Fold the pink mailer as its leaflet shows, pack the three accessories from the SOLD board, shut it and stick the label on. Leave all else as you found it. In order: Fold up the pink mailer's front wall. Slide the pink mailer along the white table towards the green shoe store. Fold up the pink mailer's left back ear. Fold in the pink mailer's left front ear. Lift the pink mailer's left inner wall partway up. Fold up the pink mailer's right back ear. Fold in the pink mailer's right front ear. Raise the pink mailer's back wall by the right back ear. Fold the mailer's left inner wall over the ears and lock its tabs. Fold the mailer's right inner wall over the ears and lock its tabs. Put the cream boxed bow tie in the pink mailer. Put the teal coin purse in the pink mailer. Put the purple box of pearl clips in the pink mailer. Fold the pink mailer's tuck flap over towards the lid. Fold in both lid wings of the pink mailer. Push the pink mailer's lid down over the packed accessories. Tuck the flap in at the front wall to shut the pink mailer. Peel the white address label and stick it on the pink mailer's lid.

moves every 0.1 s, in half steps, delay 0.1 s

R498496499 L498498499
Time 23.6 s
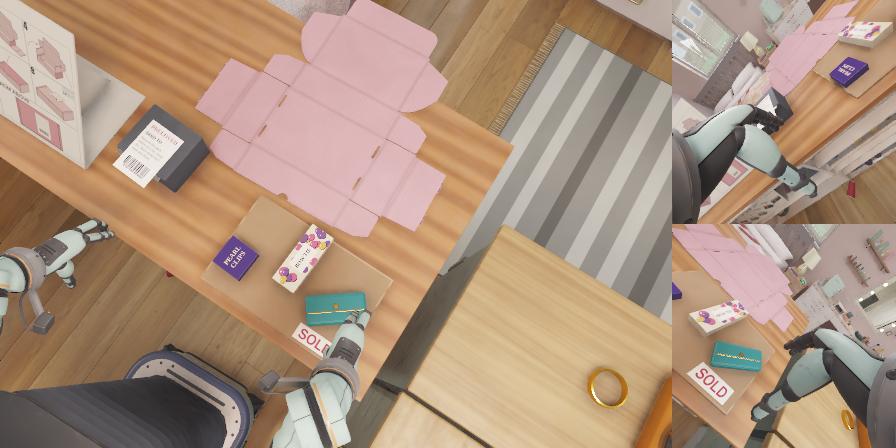C576 R505707251500600500549500587080t513490603i518589604m503590605e468710182 L401712285500600500451500413081t513510603i518411604m503411605e349717228

hold
L502494505503502497500e486500518
L506490516509504495500e466500542
L510488526514504493500e448496564
L510488533515506491500e433488584
L506490536515508491500e420474598
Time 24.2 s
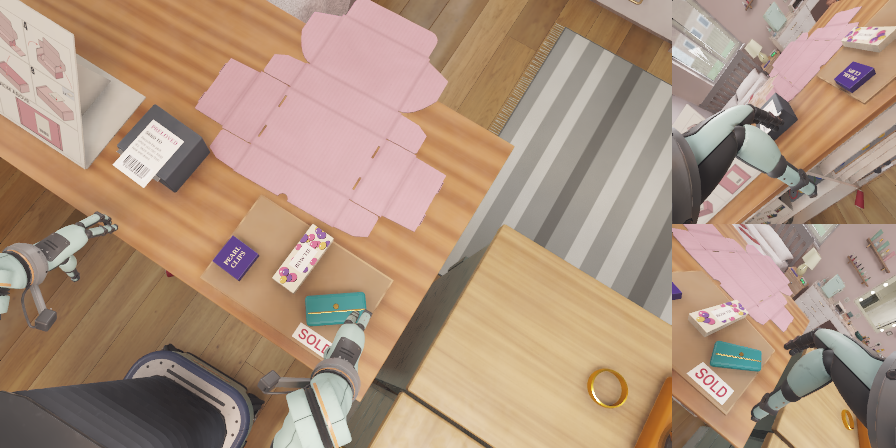C576 R505707251500600500549500587080t513490603i518589604m503590605e468710182 L403710288503600506450507414081t513510603i518411604m503411605e343717237

L500492539512506492500e410458605
L490494542508504492500e410442605
L480496541504502495500e413432593
L472496540e425428576
L471494535501496498500e439432559
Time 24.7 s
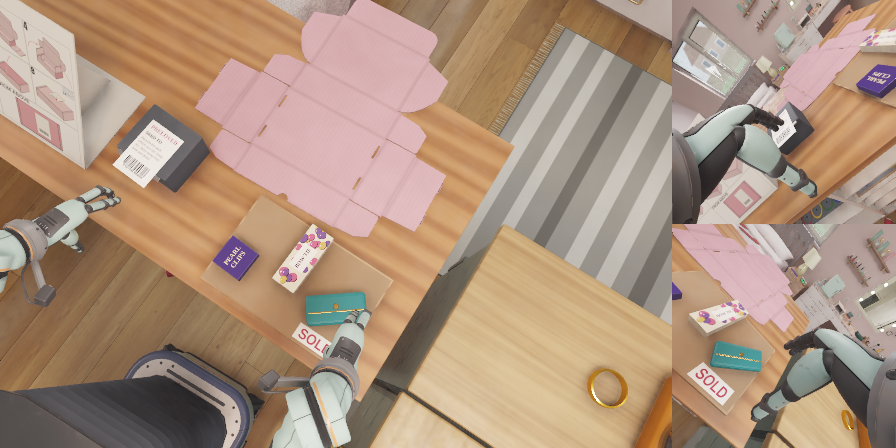C576 R505707252500600500549500587080t513490603i518589604m503590605e468710182 L401709301509598516446518417081t513510603i518411604m503411605e316700268

L475494526e456448540
L485494513498498499500e475468522
L494496504
hold
hold
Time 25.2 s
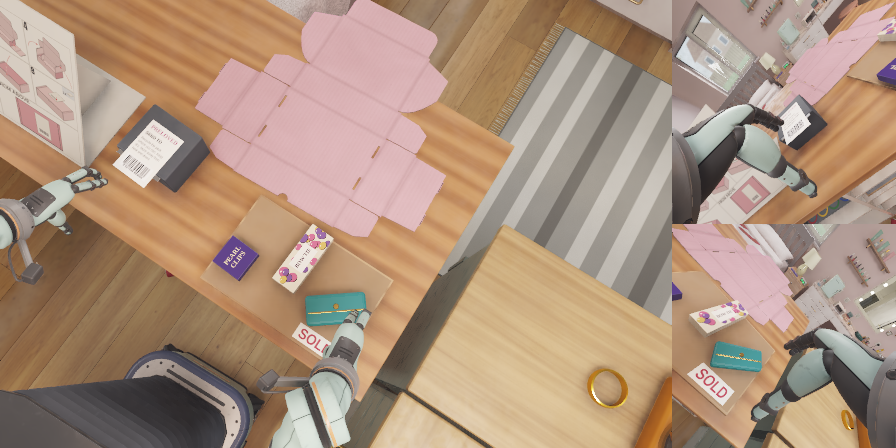C576 R505707252500600500549500587080t513490603i518589604m503590605e468710182 L397709306509598515449518416081t513510603i518411604m503411605e310693273

R499498497
hold
hold
L499494497
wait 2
L499496497
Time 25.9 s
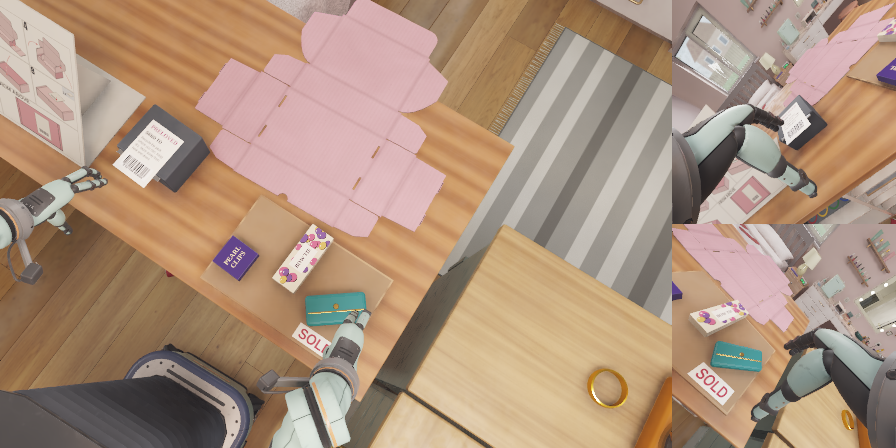C576 R505707251500600500549500587080t513490603i518589604m503590605e468710182 L397708306509598515448518416081t513510603i518411604m503411605e310693273

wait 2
R493496506500496500500
R472494538503480499500
R435488589506454501500
R385482637509428500500e516466568
R339478663511408494500e520450585
